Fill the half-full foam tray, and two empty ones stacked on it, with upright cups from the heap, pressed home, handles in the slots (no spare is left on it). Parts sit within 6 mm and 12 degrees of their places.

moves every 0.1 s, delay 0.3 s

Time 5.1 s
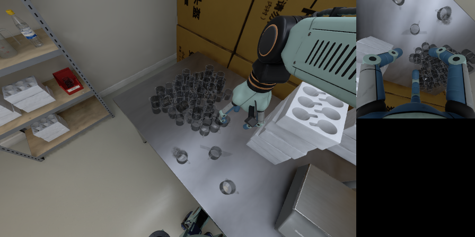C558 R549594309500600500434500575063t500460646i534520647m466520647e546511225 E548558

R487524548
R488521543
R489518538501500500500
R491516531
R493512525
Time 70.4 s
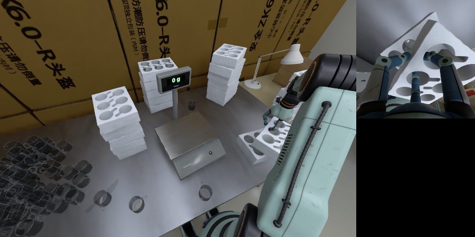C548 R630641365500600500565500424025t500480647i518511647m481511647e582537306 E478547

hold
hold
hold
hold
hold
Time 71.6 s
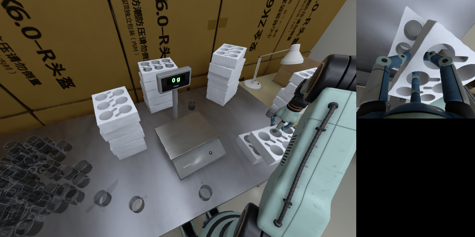C548 R635641361500600500531500405025t500480647i518511647m481511647e584537304 E478547

R491512527499498501500
R493515521499499500500
R496516513
R498514507i489490493
R499510502
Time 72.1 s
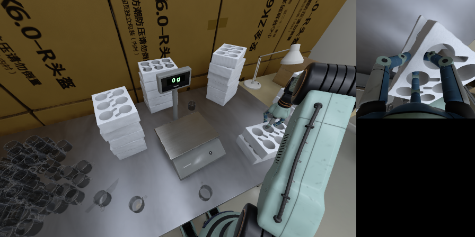C548 R631646372499600498532499405025t500480647i518511647m481511647e585544311 E478547

R500505500
hold
hold
Rt500506498i494495497m506495497
R500501499t500500501i500500501m501500500
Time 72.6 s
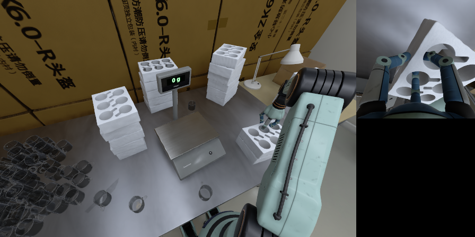C548 R630651375500600498532498405025t500480647i518510647m481511647e585548314 E478547

Rt500498500i502501500m498501500
Rt500496500i503502500m496502500
Rt500490499i509505499m491505500
Rt500480499i517510499m484509500
Rt500485499i514508500m488507500
Rt500492500i508505500
Rt500499500
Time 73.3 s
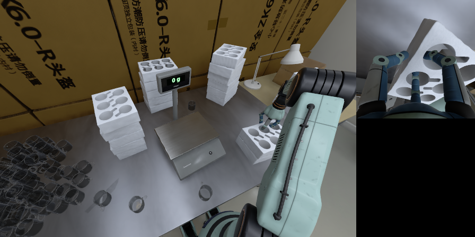C548 R630652375500600498532498405039t500472647i523514647m475514647e585548314 E478547

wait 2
R500499500
hold
R500498500
R500492500
R500482500
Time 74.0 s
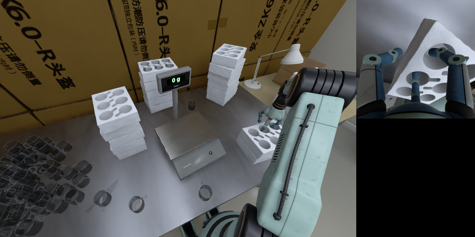C548 R630651375500600498532498405063t500460647i534520647m465520647e585548314 E478547

R497472497500498500500
R491465493500494500500
R479470483500485500500
R464482471500475500500
R453493463500468501500
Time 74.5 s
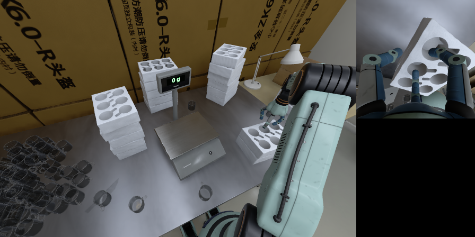C548 R629642374500600498534499406063t500460647i534520647m465520647e584545312 E478547

R448497461499465501500
R447499462499464500500
R445500462499463501500
R446500464499464501500
R444500464500463501500
